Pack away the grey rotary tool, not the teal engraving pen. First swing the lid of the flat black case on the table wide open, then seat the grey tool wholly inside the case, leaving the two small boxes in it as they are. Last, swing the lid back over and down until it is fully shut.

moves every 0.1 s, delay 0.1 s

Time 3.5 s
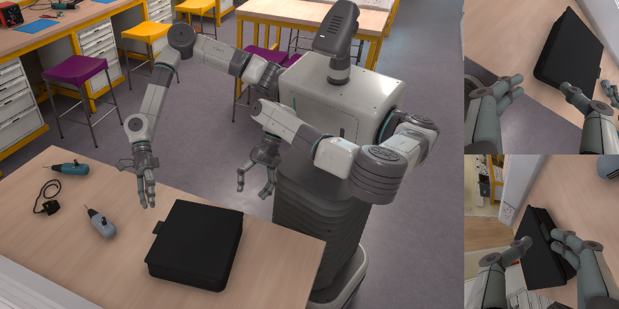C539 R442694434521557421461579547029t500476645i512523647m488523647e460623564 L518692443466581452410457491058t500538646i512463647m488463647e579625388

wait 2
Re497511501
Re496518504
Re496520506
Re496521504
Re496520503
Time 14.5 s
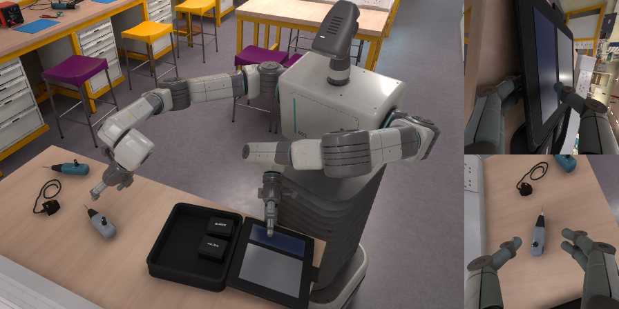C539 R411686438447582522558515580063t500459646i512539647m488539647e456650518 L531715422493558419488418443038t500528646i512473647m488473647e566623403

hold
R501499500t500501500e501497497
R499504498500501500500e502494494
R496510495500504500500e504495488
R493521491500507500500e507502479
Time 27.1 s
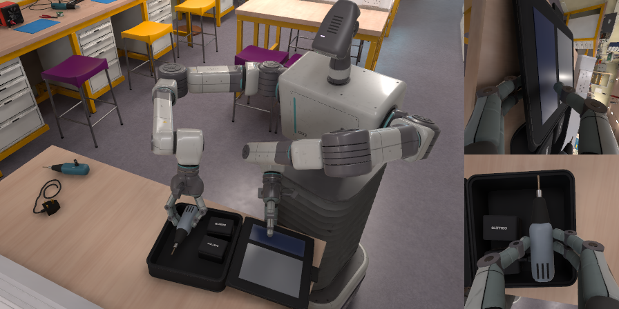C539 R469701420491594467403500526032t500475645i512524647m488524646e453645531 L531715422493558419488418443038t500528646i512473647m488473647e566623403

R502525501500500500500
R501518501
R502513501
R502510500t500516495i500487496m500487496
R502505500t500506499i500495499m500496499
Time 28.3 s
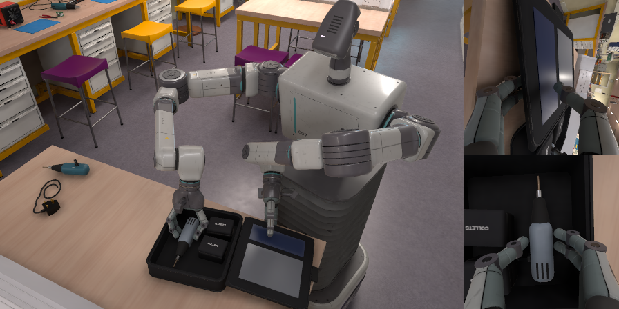C539 R469714420491594467403500526041t500470646i512528647m488528647e453650531 L531715422493558419488418443038t500528646i512473647m488473646e566623403

Lm500495501
Rm500501500
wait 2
R501491500e500494498 L502493499499504497500
R501480500 L503485499499508494500m500496501
R502466500 L504477499500512492500m500500501
R503455500t500499500i500501500m500501500 L503474501500514490500m500503500
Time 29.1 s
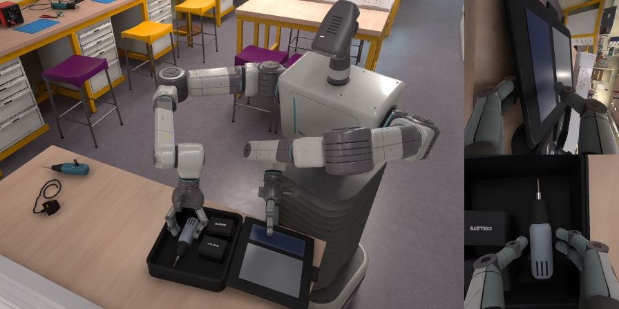C539 R468710420491594467403500526045t500469646i512530647m488530647e453648531 L532712422491557419481419445041t500528646i512472647m488469647e567620403

R504444499498501500500 L501471502499516488500i500503499m500504499
R507438497496503499500 L498471503498517487500
R512438495493505498500 L495472504498517488500m500501499
R516438492490506497500e502482499 L491473506498518488500t500503500i500500499m500499500
R518437491489506497500e503480498 L488473507497518488500i500497500m500498499
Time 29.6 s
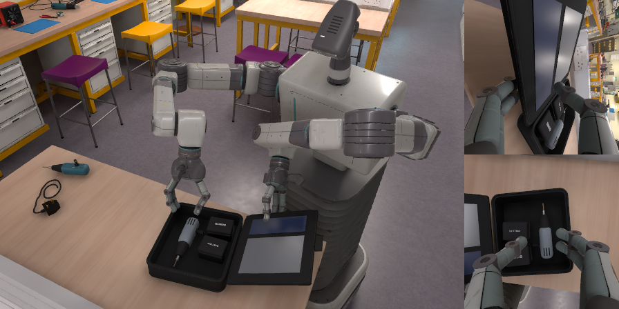C539 R471682419491592461405503530046t500468646i512531647m488531647e453639531 L530698423480559422450425457039t500528646i512473646m488471647e576608401

R519438492489506497500e504481495 L486475508497518488500
R521437491489507497500e505480492 L482477510497518488500t500503500i500496501m500498499
R524442490489507496500e505482491 L480480510497518488500m500499499
R534449487488507496500e507480487 L477481510496518488500t500504500i500496500m500497499
R544463486489506497500e509482480 L478485509496516489500
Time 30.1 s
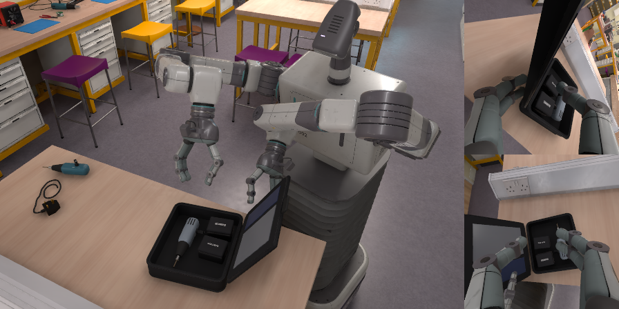C539 R481648413490582444410516540046t500468646i512531647m488531647e456628529 L521686427467560427423438483047t500532646i512469647m488467647e581599403

R551480486491505498500 L481488508497513492500
R550499488494503499500 L485492507498510494500
R532516493497502499500 L492496504499506497500i500499500
R515526497 Lm500502500
R503526500 L502504505504500499500
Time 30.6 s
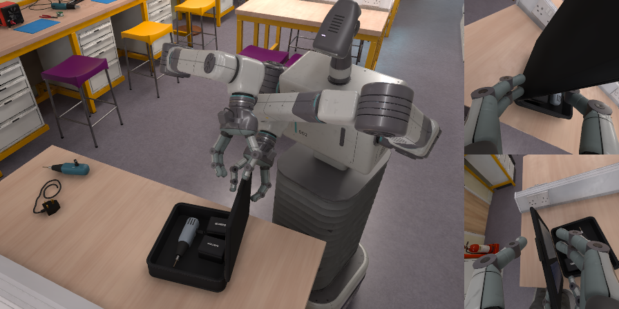C539 R503642406488574434414525544046t500468646i512531647m488531647e460621519 L511681431461561432414449504053t500535646i512466647m488464646e580597406

R501519501 L504509511508500498500
R501510501 L506516518513500497500m500502501
R500502500t500501500i500499500 L509520523516500497500
R493500502499501499500t500504499i500496499m500497499 L520519518515500497500m500501500
R483501504498502496500t500502500i500497500m500498500 L532513508512500497500t500503500i500497500m500497500
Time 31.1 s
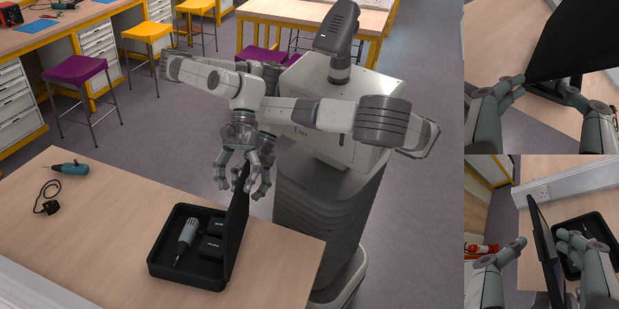C539 R504651406488574434414525544046t500468646i512531647m488531647e458625519 L513689439464574444412454496052t500535646i512466647m488466647e579603401

R470505508497503492500t500504499i500497499m500497499 L541502494507500498500t500508500i500492500m500491500e530500476
R459510511496505489500t500509498i500493498m500493499e488523537 L545493483t500513500i500487500m500486500e541493475
R450516514495506487500t500516496i500488497m500488498e489527544 L544490478t500516500i500484500m500484500e545493477
R448518514494506486500t500515495i500488497m500488497e493529544 L537489480
R449525514495506485500t500513496i500489497m500489497e496531540 L527492485
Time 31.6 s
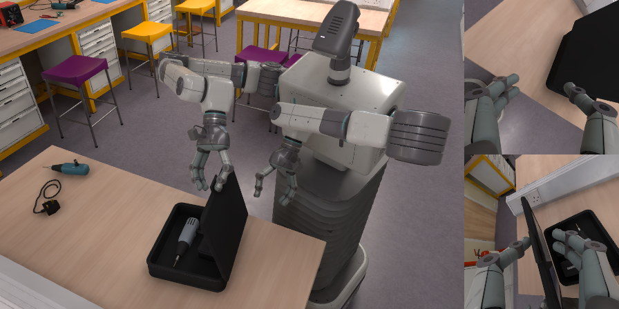C539 R486656410495571430422541548027t500478643i512522645m488523645e454635536 L534690434466581452410457491077t500548646i512454647m488453647e596602389

R450529513495505484500t500510497i500490498m500490498e499530538 L518494490
R453537512496505484500t500491505i500506503m500505503e501529531 L510498495
R459539510497504486500t500493504i500505503m500504502
R465545509497503487500t500493504i500506503m500504502
R474545507497502488500t500495501i500504501m500503501
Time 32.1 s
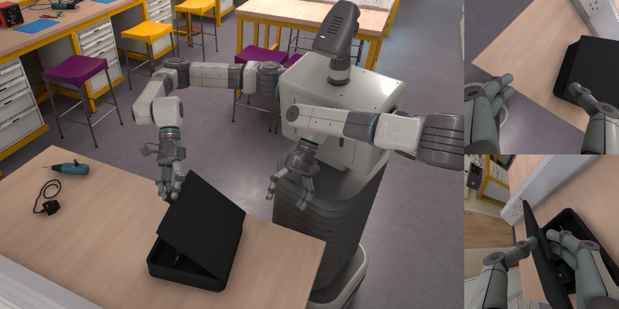C539 R460674418507565424442565550017t500484644i512517645m488518645e454650555 L542688430466581452410457491089t500554646i512448647m488448647e606601385

R480543505498501489500t500494501i500505501m500503501
R486537503498501491500t500495501m500503501
R491533502499500492500t500497501
R494527502499500494500
R496519501499500496500t500499500
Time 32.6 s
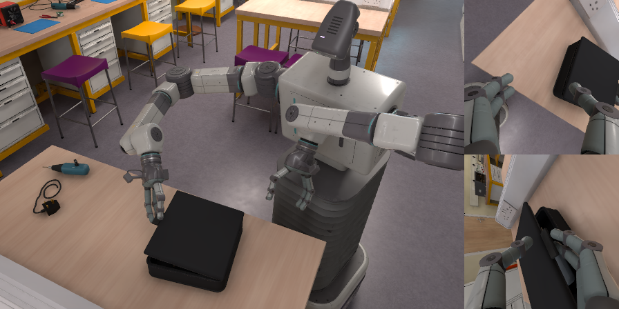C539 R449696420518559421457577548028t500477645i512522646m488522647e456662559 L542688430466581452410457491089t500554646i512448647m488448647e606601385

R499512501499499497500
R501505500m500500499
R502504500500500500500
R502501500
R502502500
